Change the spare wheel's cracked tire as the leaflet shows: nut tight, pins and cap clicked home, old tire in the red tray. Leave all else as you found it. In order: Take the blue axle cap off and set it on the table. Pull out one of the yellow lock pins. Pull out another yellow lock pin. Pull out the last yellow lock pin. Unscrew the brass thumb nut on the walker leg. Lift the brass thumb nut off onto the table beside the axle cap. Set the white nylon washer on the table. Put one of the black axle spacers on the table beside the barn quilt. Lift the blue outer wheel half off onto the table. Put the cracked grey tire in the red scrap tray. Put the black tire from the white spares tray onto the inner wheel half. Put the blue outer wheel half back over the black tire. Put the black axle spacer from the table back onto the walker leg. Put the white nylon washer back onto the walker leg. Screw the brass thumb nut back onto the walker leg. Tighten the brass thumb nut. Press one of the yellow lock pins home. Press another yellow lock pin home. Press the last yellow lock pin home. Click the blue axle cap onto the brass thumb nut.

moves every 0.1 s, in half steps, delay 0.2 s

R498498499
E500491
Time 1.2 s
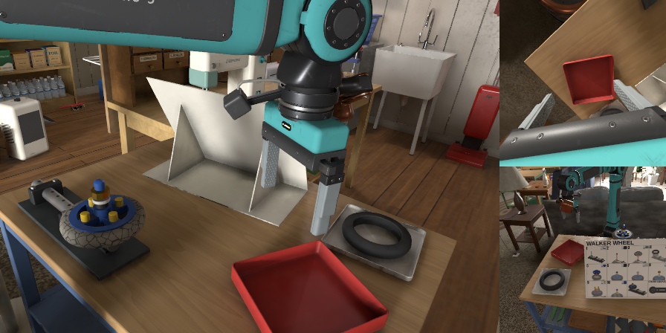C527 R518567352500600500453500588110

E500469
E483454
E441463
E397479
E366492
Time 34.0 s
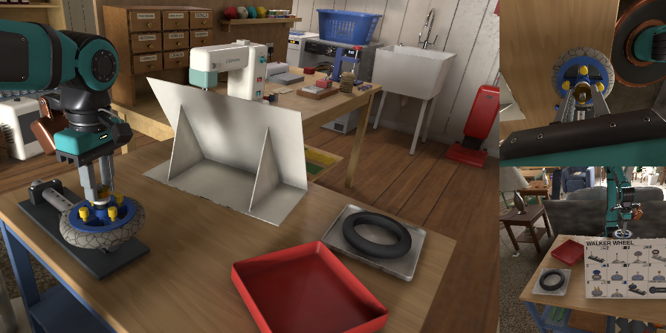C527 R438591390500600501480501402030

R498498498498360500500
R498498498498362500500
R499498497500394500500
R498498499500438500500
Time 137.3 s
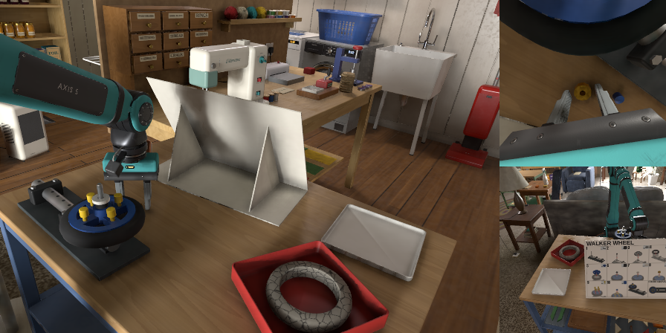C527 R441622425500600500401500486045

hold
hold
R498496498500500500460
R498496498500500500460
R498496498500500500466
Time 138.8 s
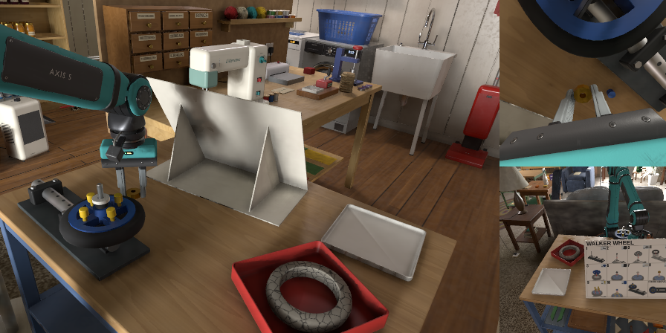C527 R441607423500600500405500468031

R493398427499372502500
R492420425499366502500
R493436426499364501500
R492450426498364501500
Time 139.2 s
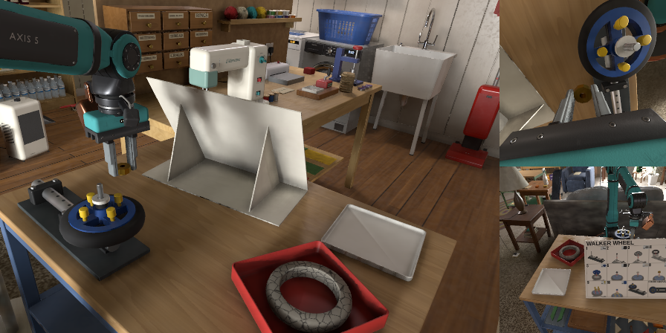C527 R440588411500600500450500414031

R491460425500364500500
R492472424500364500500
R491482425500364500500
R493496436498382499500
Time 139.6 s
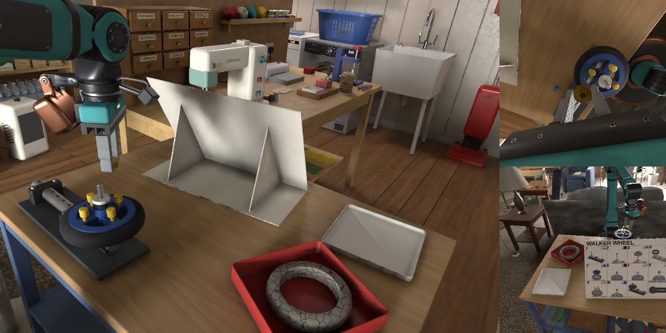C527 R439581399500600501527501404031

R495510453498412499500
R496514472498446499500
R497510486
hold
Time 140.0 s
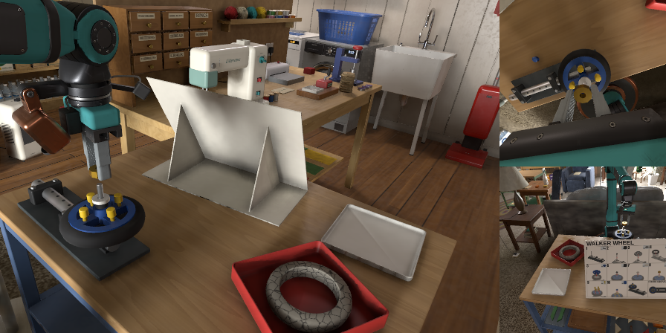C527 R438581391500600500573500432031

hold
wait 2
R500502500
R500506500
R500510500
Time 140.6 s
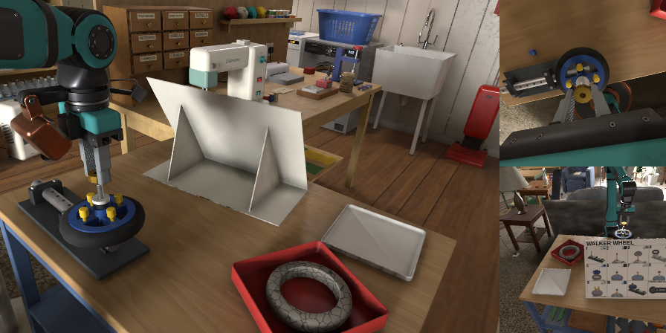C527 R438582390500600500578500437031

R499512498
R499512498
R499512498
R499512498
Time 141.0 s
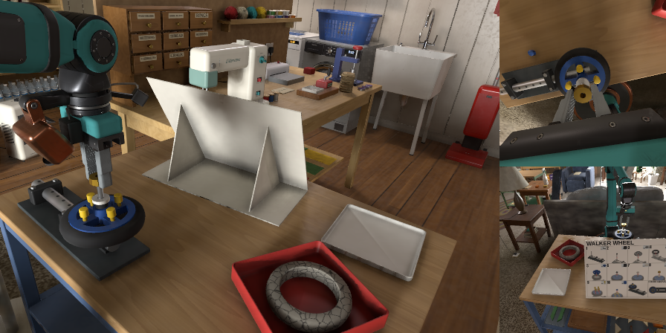C527 R438585390500600500578500437031

R499512498
R499512498
R499512498
R499512498
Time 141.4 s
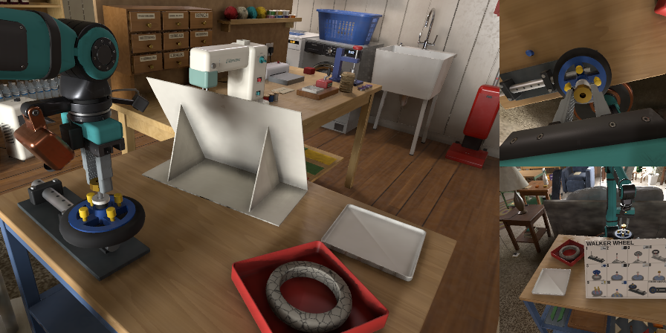C527 R438587390500600500577500437031

R499512498
R499508498
R499504498
hold
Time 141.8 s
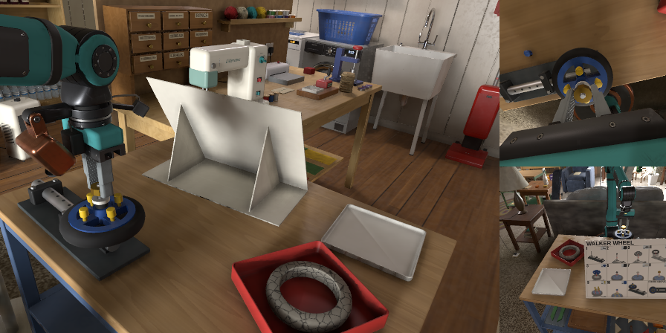C527 R438589390500600500577500437031

hold
R499500498500544500500
R499500498500590500500
R499500499500624500500
R498500499500634500500
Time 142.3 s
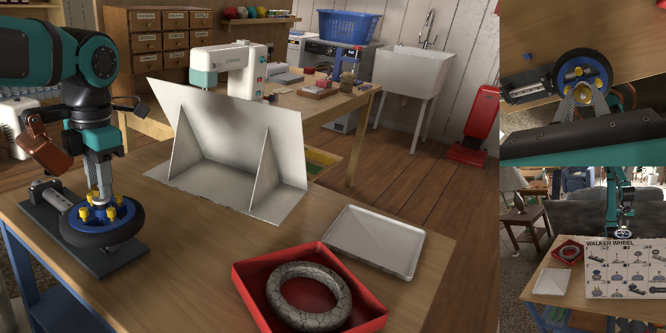C527 R438589390500600500569500428031

R498500499500638500500
R498500499500638500500
R498500500500638500500
R498500500500638498500
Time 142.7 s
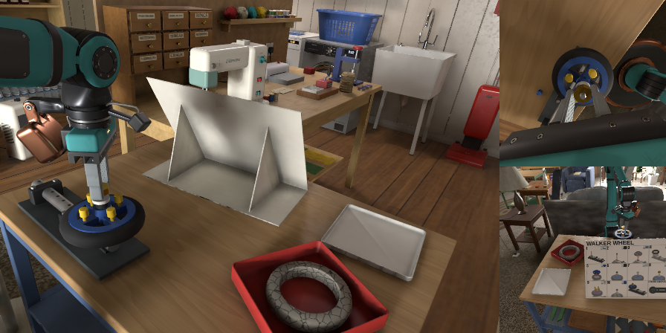C527 R438589390500600500489500401031

R498500501499638498500
R498500501499638498500
R498500501500638500500
R499500502501638498500
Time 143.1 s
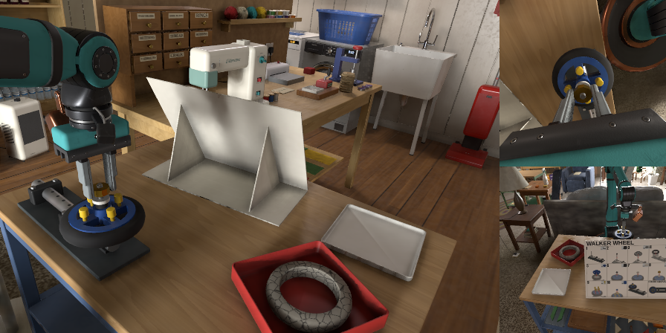C527 R438590390500600500421500439031

R500500500501636498500
R500500500500636498500
R500500500500638498500
R500500500500638498500
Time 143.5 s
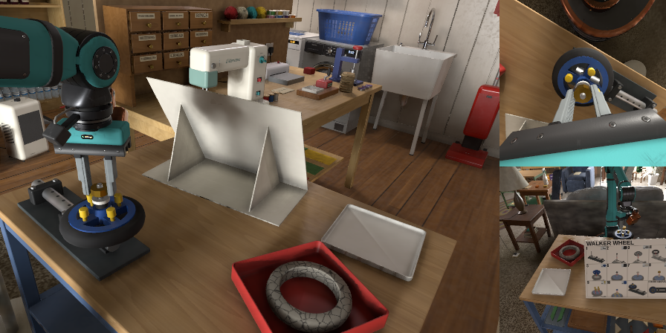C527 R438590390500600500401500515031

R500500500499638498500
R500500500499638498500
R500500500500638497500
R500500500500638497500
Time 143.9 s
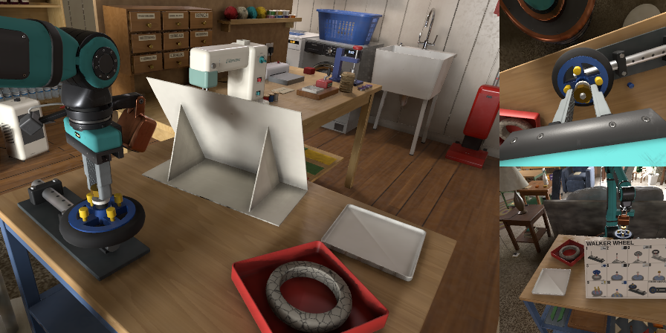C527 R438590390499600500442499582031

R500500500499636497500
R500500500498636498500
R500500500498638498500
R500500500498638498500
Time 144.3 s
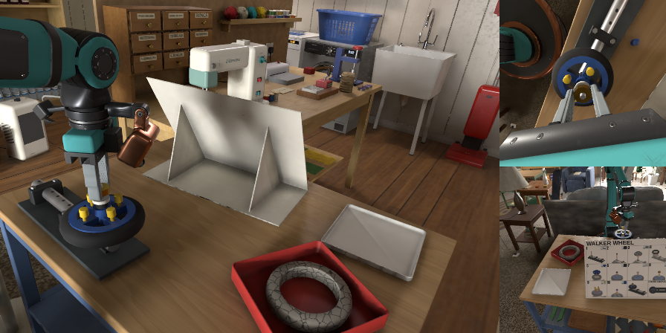C527 R438590390500600501519499598031

R500500500497638499500
R500500500500638500500
R501500499500638500500
R501500498500638500500
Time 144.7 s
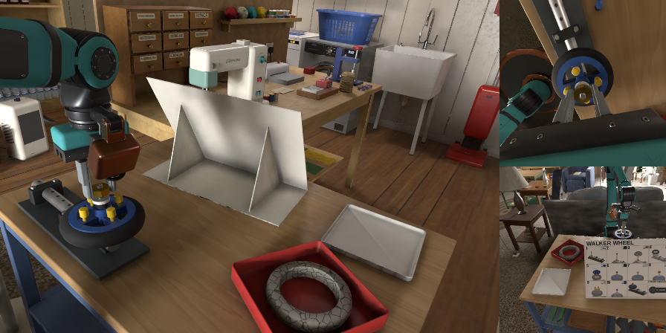C527 R438590390500600500584500554031

R501500498500616500500
R500500498500574500500
hold
hold
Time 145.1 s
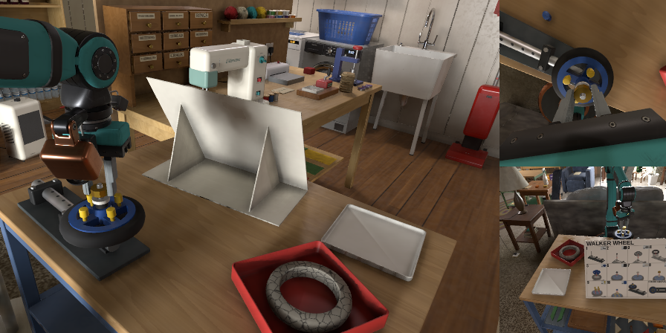C527 R438590390500600500599500489031

R500500498500502500500
hold
hold
R498498498500500500500
hold
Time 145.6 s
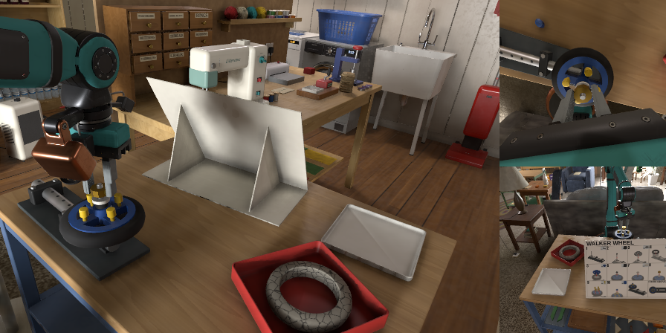C527 R438590390500600500599500484031

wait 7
R498500498500456500514
R500500498500414500500
R500500498500380500500
R500500498500368500500
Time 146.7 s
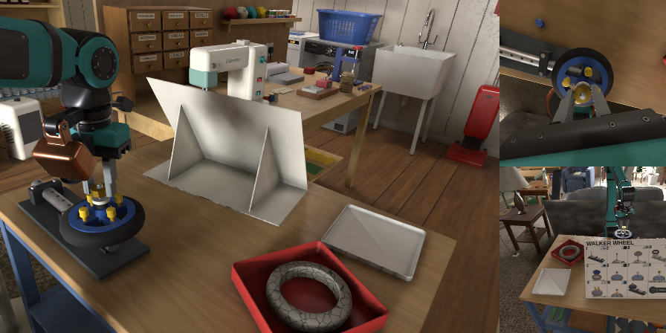C527 R438590390500600500600500496043

R498498500500364500500
R498498499500362500500
R498498499500362500500
R499498499500362500500
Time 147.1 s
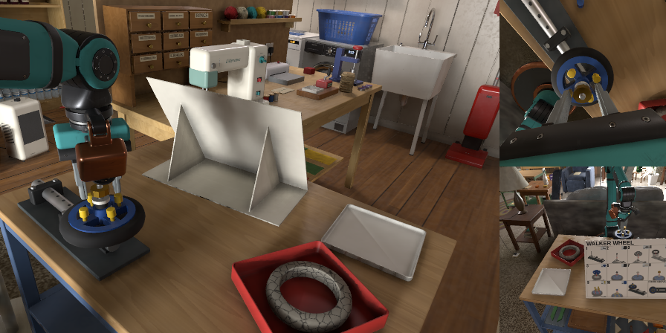C527 R438590390500600500575500566045

R499498498500364500500
R499498498500364500500
R498498498500364500500
R498498498500362500500
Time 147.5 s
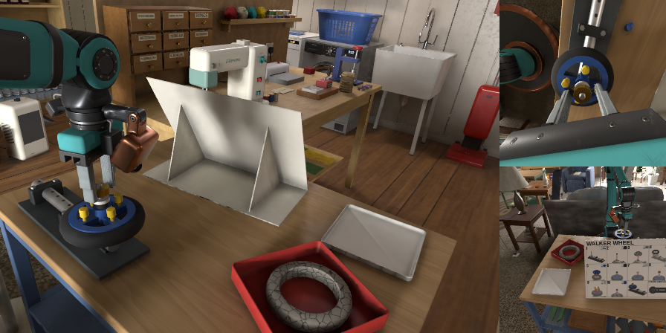C527 R438590390500600500505500600045

R498498500500362500500
R498498499502362501500
R498498499502362501500
R500498497501362502500
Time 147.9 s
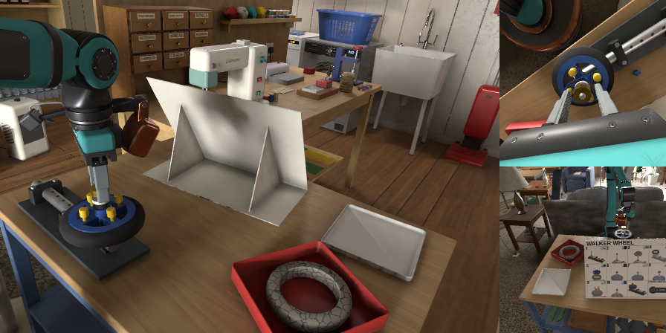C527 R438590390500600500431501573045

R499498498500364500500
R499498498500364500500
R498498498500362500500
R498498498500362502500
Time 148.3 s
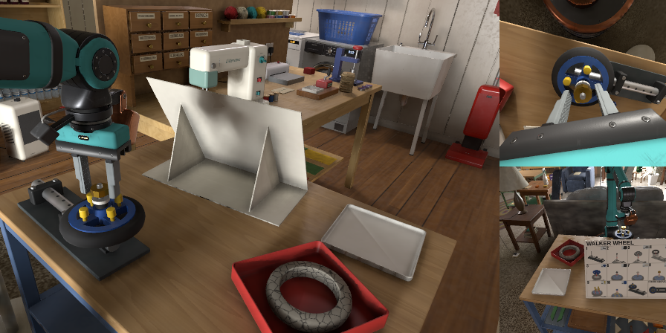C527 R438590390500600500400500501045

R498498499499362502500
R500498500500364500500
R500498500500364500500
R499498498500362500500
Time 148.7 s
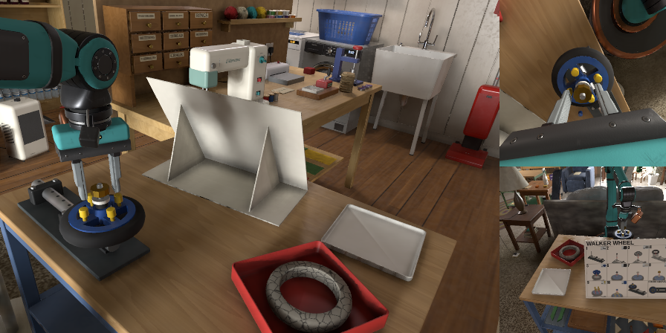C527 R438590390500600500430500428045

R499498498500362500500
R499498498500362500500
R498498498500364500500
R498498500498364500500
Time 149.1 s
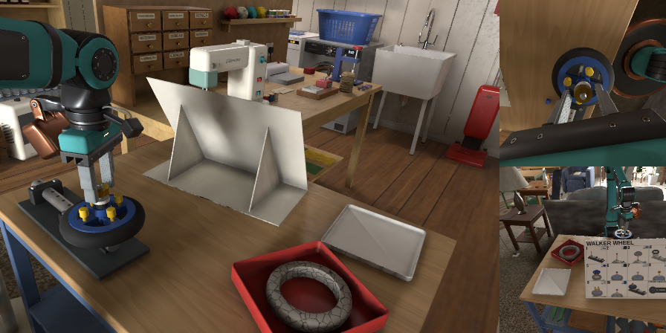C527 R438590390500600500503500400045

R498498499498380499500
R498498499500420500500
hold
R499498499500488500500
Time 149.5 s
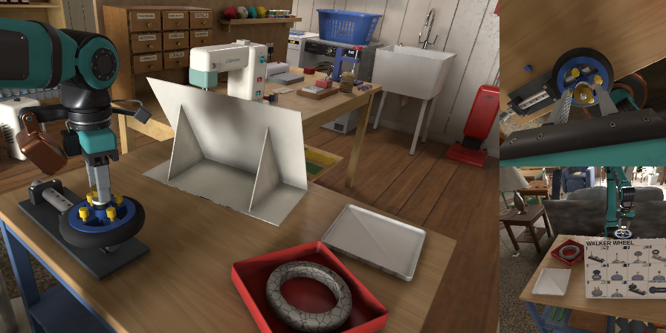C527 R438590390500600500571500429045

hold
hold
R499498498500544500460
R499498498500590500460
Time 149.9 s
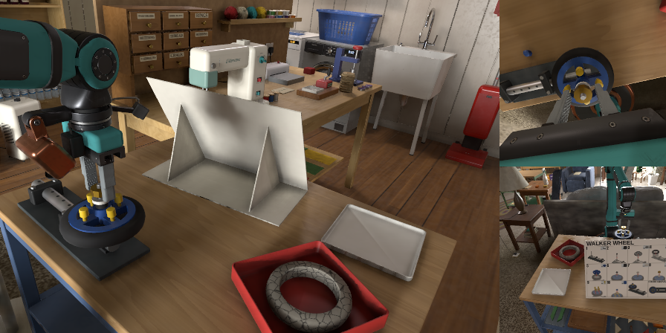C527 R438590390500600500578500437045

R499498499500624500460
R498498499500634500490
R498498499500638500490
R498498499500638500490
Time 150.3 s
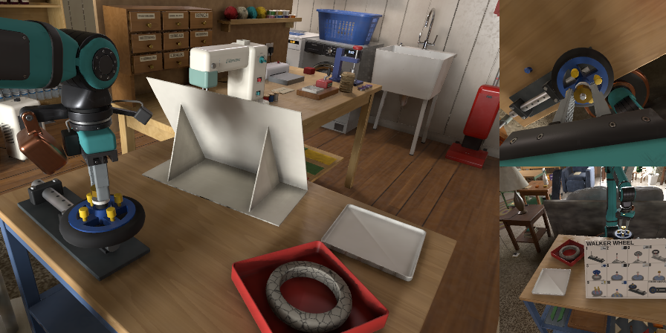C527 R438590390500600500538500408031

R498498500500638500500
R498498500500638498500
R498498501499638498500
R498498501499638498500
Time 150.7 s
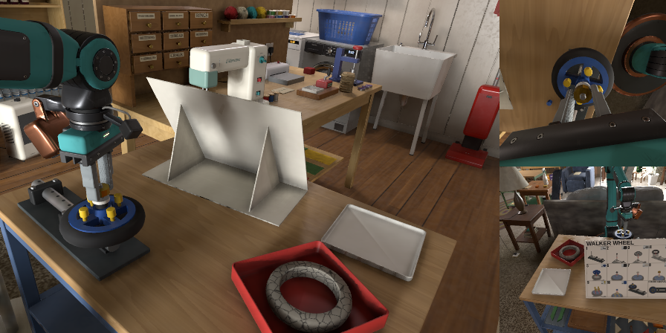C527 R438590390500600500469500405031

R498498501502636499500
R499498502501636498500
R500498500501638498500
R500498500501638498500
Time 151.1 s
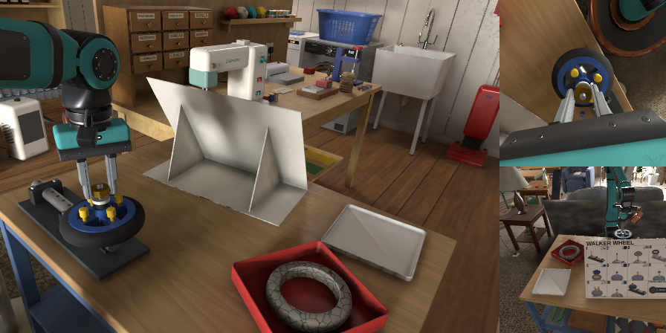C527 R438590390500600500406500465031

R500498500500638498500
R500498500500638498500
R500498500499638498500
R500498500499638498500
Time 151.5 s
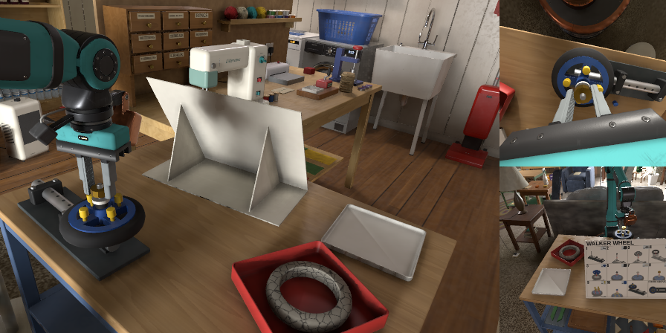C527 R438590390499600500410499544031

R500498500500636497500
R500498500500636497500
R500498500499638497500
R500498500498638498500
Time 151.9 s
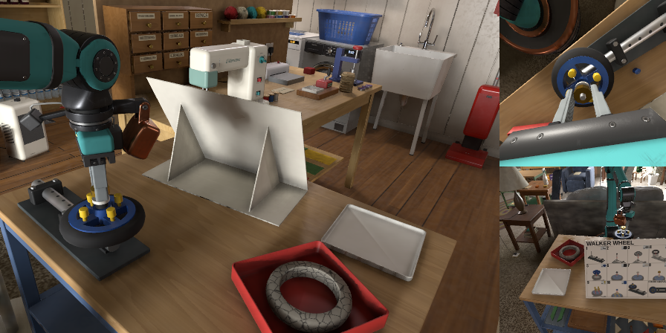C527 R438590390499600500460499592031

R500498500498638498500
R500498500498638498500
R500498500497638499500
R500498500500638500500
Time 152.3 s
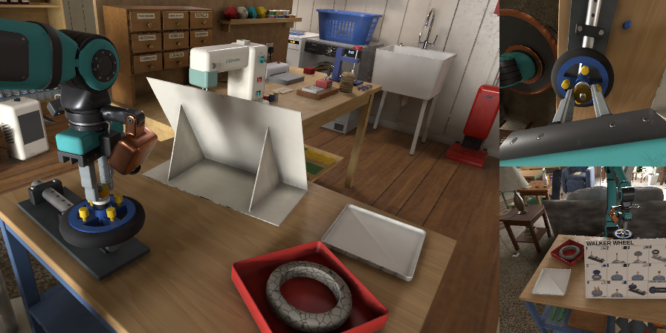C527 R438590390500600501538499592031

R500498500500636500500
R500498500500636500500
R501498498500616500500
R500498498500576500500
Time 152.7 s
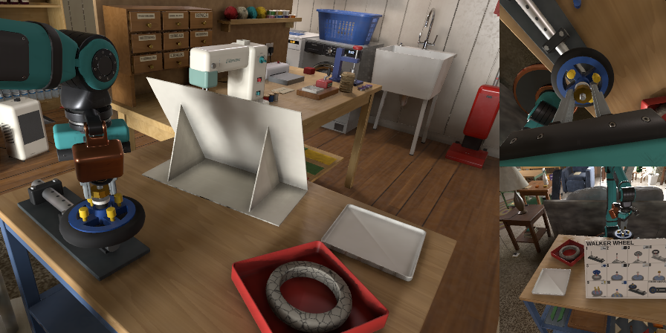C527 R438590390500600500596500527031

hold
hold
hold
hold
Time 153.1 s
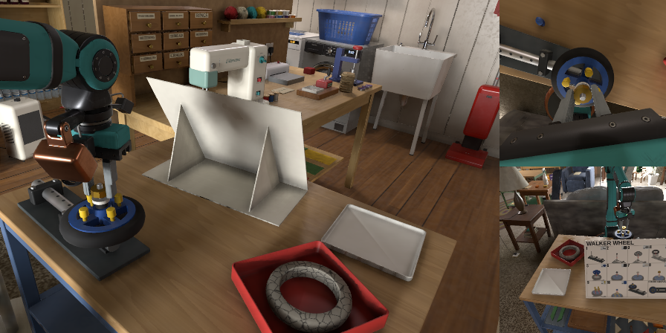C527 R438590390500600500599500484031

R500498498500454500514
R500498498500410500500
R498498498500376500500
R498498500500366500500
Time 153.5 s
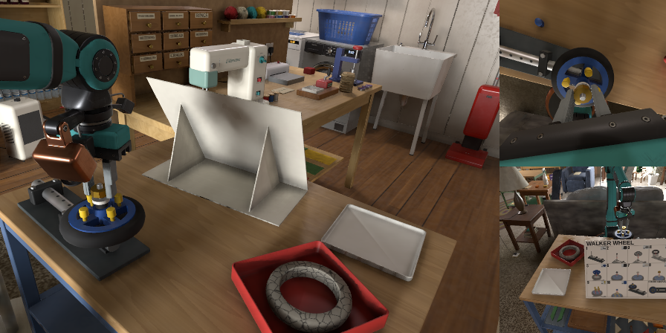C527 R438590390500600500600500496043

R498498500500362500500
R498498499500362500500
R498498499500362500500
R499498499500362500500
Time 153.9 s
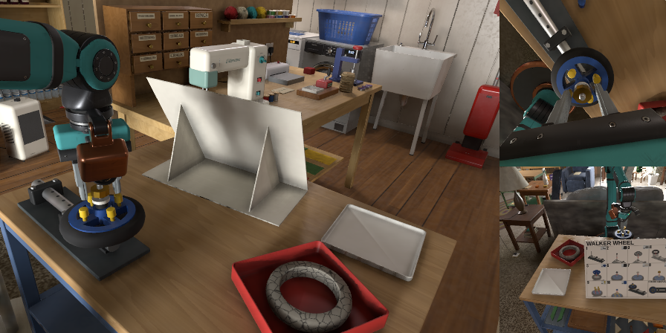C527 R438590390500600500574500567045

R499498498500362500500
R499498498500362500500
R498498498500364500500
R498498498500364500500
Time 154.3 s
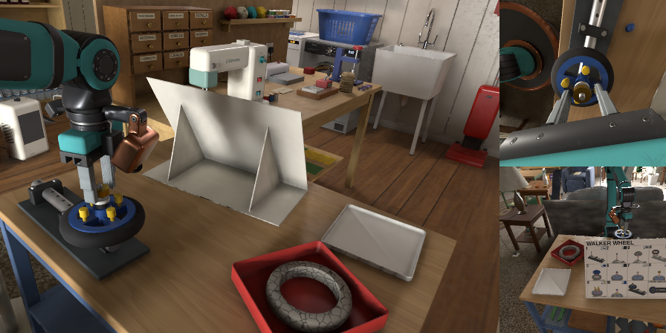C527 R438590390500600500502500600045

R499498498502364501500
R499498497502362501500
R498498499502362501500
R499498498500362500500
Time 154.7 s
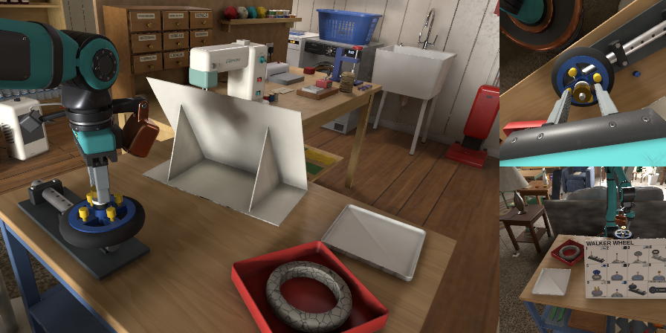C527 R438590390500600500430500571045

R499498498500362500500
R499498498500362500500
R500498498500364502500
R498498500500364502500
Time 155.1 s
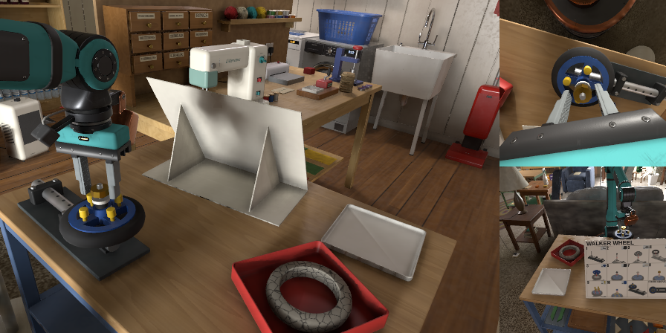C527 R438590390500600500400500498045

R498498499499364502500
R498498499500362500500
R498498499500362500500
R499498498500362500500
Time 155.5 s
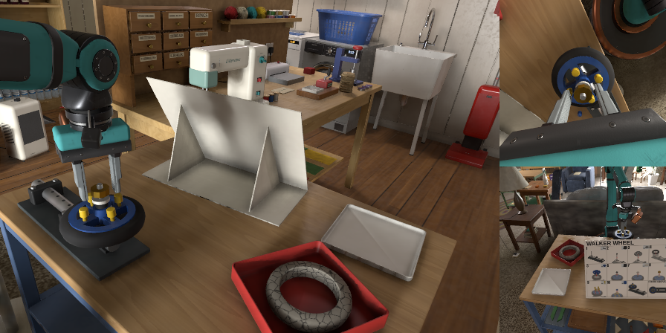C527 R438590390500600500431500427045

R499498498500362500500
R500498498500362500500
R500498498500364500500
R498498500500364500500
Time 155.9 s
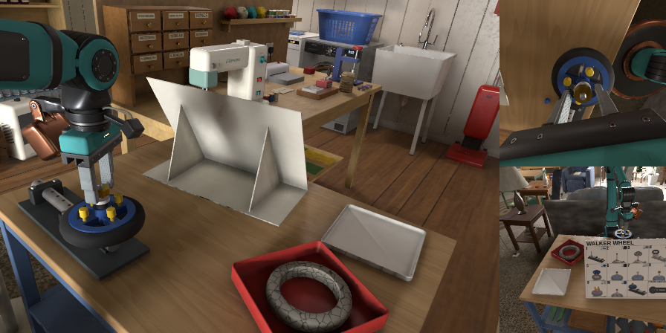C527 R438590390500600500506500400045

R498498499500384500500
R498498499498424499500
hold
hold
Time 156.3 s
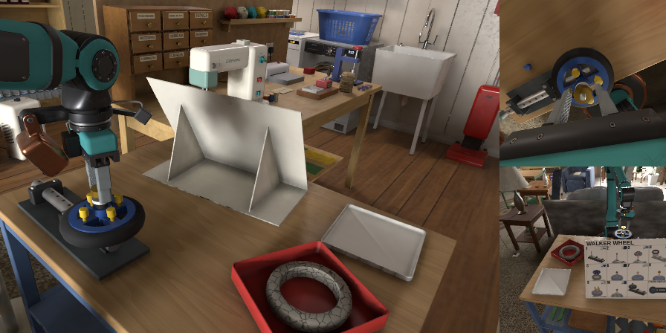C527 R438590390500600501572500430045

hold
hold
R499498498500546500460
R499498498500590500460
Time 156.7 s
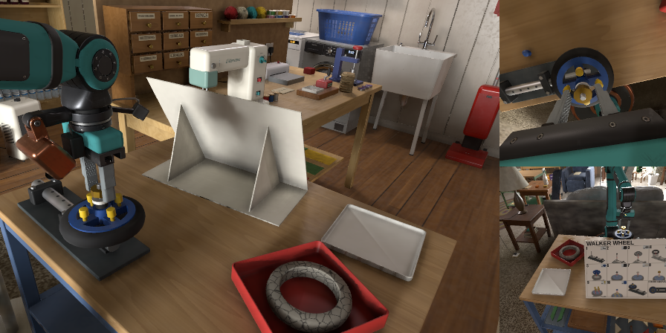C527 R438590390500600500578500437045

R499498499500624500468
R498498499500634500500
R498498499500636500500
R498498499501638498500
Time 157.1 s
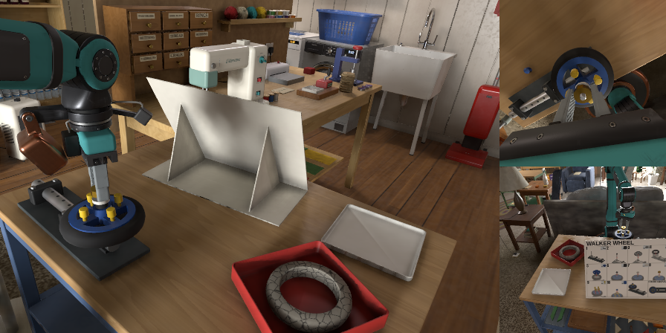C527 R438591390500600500538500408030

R498498500500638498500
R498498500502638498500
R498498501502638499500
R498498501502638499500
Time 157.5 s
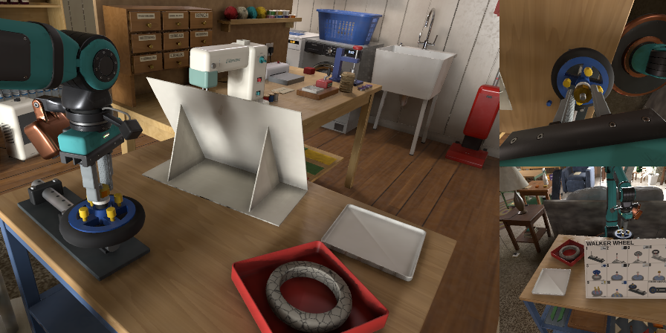C527 R438591390500600499460499408030

R500498500502638499500
R500498500501636498500
R500498500501636498500
R500498500500636498500
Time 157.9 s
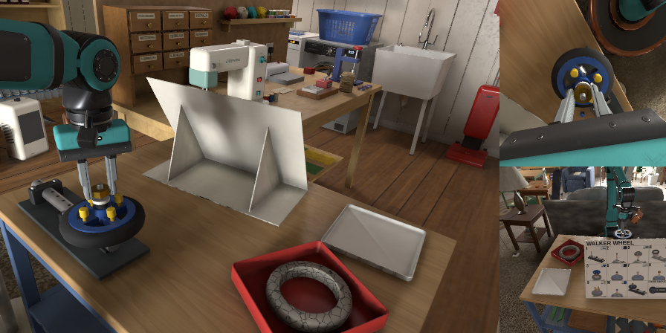C527 R438591390499600500406499466030

R500498500500638498500
R500498500500638498500
R500498500499638496500
R500498500498638497500
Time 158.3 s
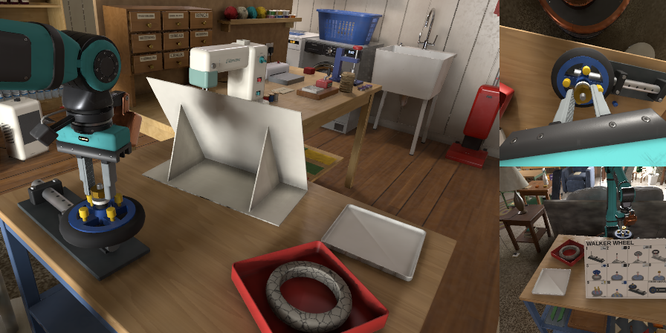C527 R438591390499600500410499544030

R500498500500638497500
R500498500500638497500
R500498500499638497500
R500498500498638498500
